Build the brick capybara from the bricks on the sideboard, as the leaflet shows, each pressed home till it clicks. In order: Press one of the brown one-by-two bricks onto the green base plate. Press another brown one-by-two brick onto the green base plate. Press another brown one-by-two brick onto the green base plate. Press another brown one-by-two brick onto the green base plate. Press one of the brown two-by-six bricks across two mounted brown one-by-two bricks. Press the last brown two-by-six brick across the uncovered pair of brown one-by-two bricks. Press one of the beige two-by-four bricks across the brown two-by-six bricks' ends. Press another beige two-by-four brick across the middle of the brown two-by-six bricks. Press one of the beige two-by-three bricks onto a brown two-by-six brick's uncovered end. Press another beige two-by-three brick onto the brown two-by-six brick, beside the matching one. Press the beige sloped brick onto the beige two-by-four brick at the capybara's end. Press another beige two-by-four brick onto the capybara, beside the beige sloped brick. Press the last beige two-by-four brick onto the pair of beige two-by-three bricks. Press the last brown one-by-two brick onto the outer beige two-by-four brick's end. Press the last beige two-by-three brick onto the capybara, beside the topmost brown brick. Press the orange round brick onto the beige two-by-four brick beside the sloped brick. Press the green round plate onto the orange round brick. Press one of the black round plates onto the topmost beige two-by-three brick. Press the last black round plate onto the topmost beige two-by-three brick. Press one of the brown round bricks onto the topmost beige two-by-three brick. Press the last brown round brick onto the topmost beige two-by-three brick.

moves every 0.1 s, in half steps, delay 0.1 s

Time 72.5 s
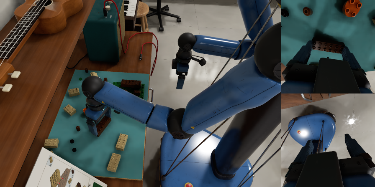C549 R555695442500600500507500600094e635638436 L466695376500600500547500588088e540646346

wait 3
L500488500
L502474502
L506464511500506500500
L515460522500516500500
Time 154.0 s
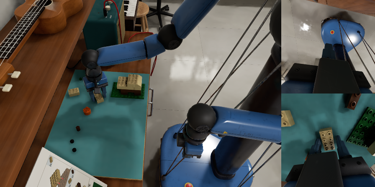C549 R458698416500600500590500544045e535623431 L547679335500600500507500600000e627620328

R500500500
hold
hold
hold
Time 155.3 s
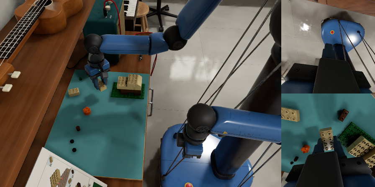C549 R463683426499600499569501572030e543628435 L547679335500600500507500600000e627621328

R567460538502432500500
R576466518502432500500
R575476499502438498500
R565484488500446498500
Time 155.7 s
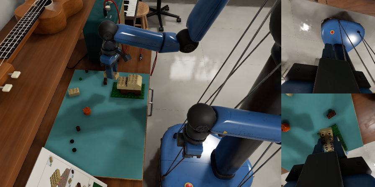C549 R477676432499600500531501595030e554632438 L547679335500600500507500600000e627621328

R545496486500462498500
R524504491500478498500
R509504495500490498500
hold
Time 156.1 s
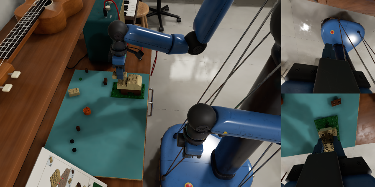C549 R485675429500600500506500600030e562635438 L547679335500600500507500600000e627621328

hold
hold
R502506500
R502512500
R500518500
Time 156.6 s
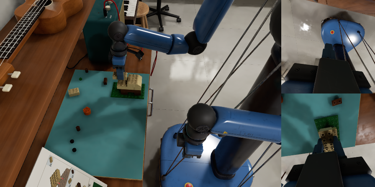C549 R485676429500600500506500600030e563635438 L547679335500600500507500600000e627620328

R500522500
R502520500500500502500
R502514500
R500510500
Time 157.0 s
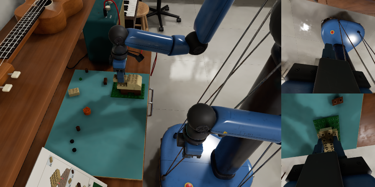C549 R486680429500600500506500600030e564635438 L547679335500600500507500600000e627620328

R500508500
hold
hold
R504506499
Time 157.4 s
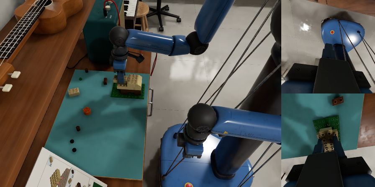C549 R486681429500600500506500600030e564635438 L548679335500600500507500600000e627620328

R506504499
hold
hold
hold
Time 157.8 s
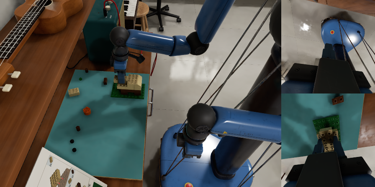C549 R486681429499600500506500600030e565635438 L547679335500600500507500600000e627621328

R502508500
R502516500
R502520500
R502524500
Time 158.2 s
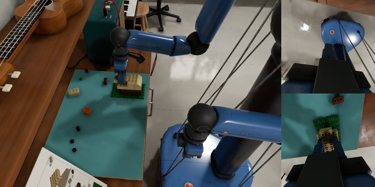C549 R486682429499600500507500600030e565635438 L548679335500600500507500600000e627620328

R502522500
R502520500
R502512500
R502504500
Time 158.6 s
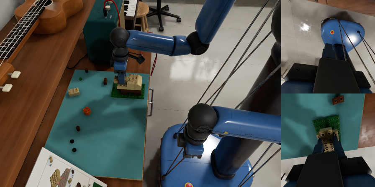C549 R486682429499600500507500600030e565635438 L548679335500600500507500600000e627620328

R502502500
hold
hold
R502500500500500500515
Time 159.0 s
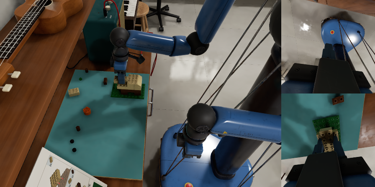C549 R486682429499600500506500600030e565635438 L547679335500600500507500600000e627621328

hold
hold
hold
hold
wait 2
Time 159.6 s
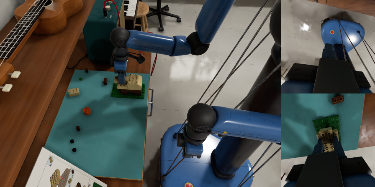C549 R486682429499600500507500600033e565635438 L547679335500600500507500600000e627621328

hold
hold
R500476498
R498456500
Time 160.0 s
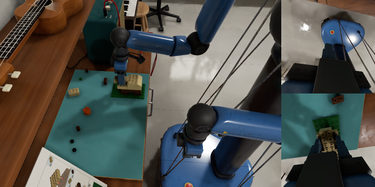C549 R486682429499600500507500600045e565635438 L547679335500600500507500600000e627621328

R487458504
R472470510500498498500
R441488513500494498500
R412506517500492500500
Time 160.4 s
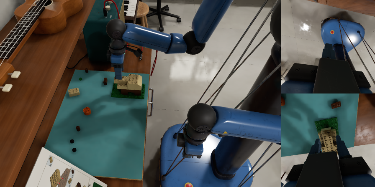C549 R479674431500600500504500600045e557633438 L548679335500600500507500600000e627620328

R412524535500492500500
R427540554500494500500
R458552550500496502500
R484556536500496502500
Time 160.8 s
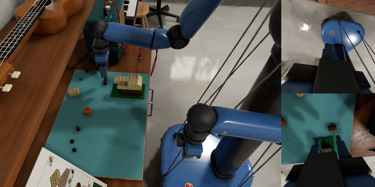C549 R464680439501600500500500600045e545629439 L547679335500600500507500600000e627620328

R497550518
R501536506
R502520500
hold
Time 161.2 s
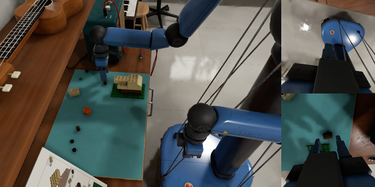C549 R464690442500600499499501600045e543628441 L547679335500600500507500600000e627620328

hold
R500500500
R500502500
R498518500
R498532500502500500500
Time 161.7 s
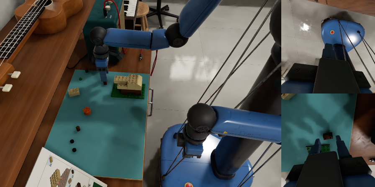C549 R464690442500600500499500600045e543628441 L547679335500600500507500600000e627620328

R500530500
R500520498
R500514500
R500510500
